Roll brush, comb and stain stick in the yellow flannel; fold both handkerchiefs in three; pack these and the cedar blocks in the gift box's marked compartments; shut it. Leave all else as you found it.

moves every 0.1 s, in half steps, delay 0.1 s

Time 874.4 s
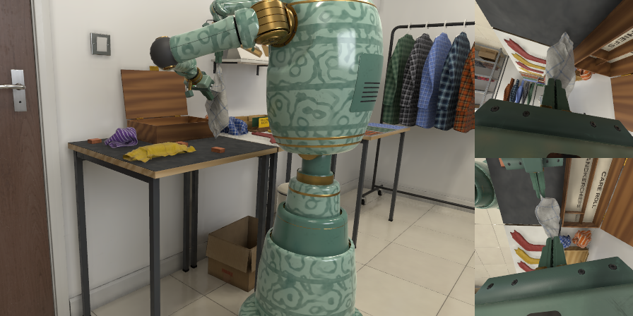C512 R478483664497599511409493541002e552422665 L472520646543564564418499557002e444480538

R520522516489482509500 L487478491474506519500
R518522514490484511500 L486478492477504519500
R518524514491484513500 L483478492478504521500
R517524513491484513500 L482476490479504523500
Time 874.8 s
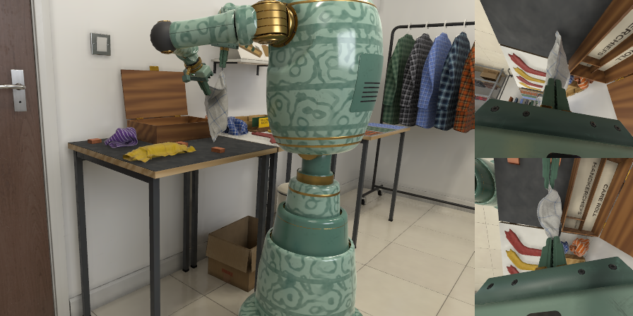C512 R482488668489599502405489530002e560427674 L469515644535580549420498560002e443468545

R517524513491486513500 L482476490480502524500
R517524513491486513500 L480478491480502524500
R519526512491484513500 L481478493479502523500
R517526513491484513500 L480476491479502523500
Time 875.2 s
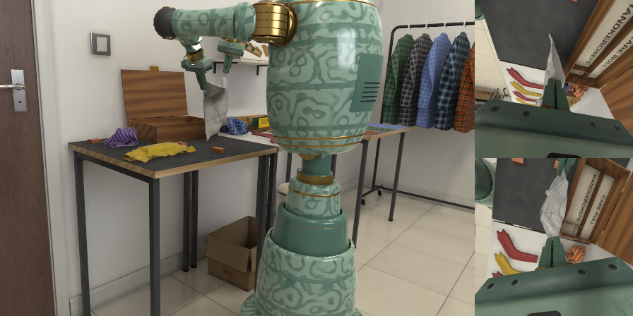C512 R486494671480598494404481519002e569434681 L464510642520592535422494562002e445458551

R517524513491486513500 L480476491479502523500
R515520509493488511500 L483478492482504521500
R513518509494490509500 L486482492485504517500
R510514505494492506500 L487486494489500512500e514472519
